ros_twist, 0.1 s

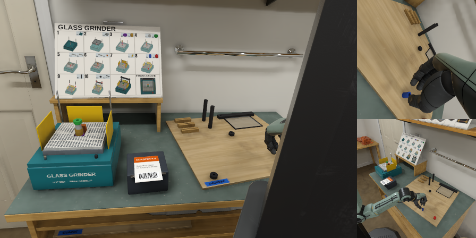R 486 79 65, 29 -21 -93, 59 81 0, 21, tips 19 36 148, 31 76 150, 9 76 150, -13 49 79. Base. Camera -291 122 509, 81 38 -44, 44 -90 5

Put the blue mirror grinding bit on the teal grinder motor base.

twist: {linear: {x: 0.029, y: -0.024, z: -0.044}, angular: {x: -0.04, y: 0.01, z: 0.00}}
gripper: {position: 0.021}
thumb: {thumb_x: 0.000, thumb_y: 0.000, thumb_z: 0.000}
index: {index_x: 0.000, index_y: 0.000, index_z: 0.000}
middle: {middle_x: 0.000, middle_y: 0.000, middle_z: 0.000}
ring: {ring_x: 0.000, ring_y: 0.000, ring_z: 0.000}
cmd_vel: {linear: {x: 0.000, y: 0.000}, angular: {z: 0.00}}
